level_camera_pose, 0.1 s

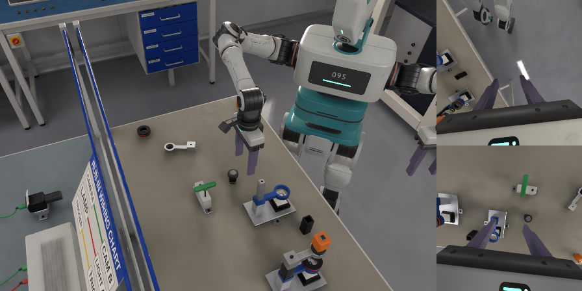R 96 905 782, 0 100 -1, -38 1 92, 78. L 622 846 702, 0 100 0, 100 0 7, 60. Base. Camera 1135, 1 73 69, 100 -1 0
R524726445500600499462501592078 L655711425500600500600500507060 B500500500

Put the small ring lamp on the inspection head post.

R514728454500600500462500592078
